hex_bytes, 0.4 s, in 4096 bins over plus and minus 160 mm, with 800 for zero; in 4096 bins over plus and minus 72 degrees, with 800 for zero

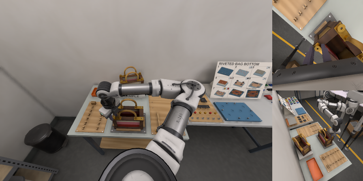R -139 520 304, 0 100 0, 55 0 84, 24. Base. Camera 665, 0 70 72, 100 0 0

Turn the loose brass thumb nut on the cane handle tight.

8008017FC8028002D8C7C800800800
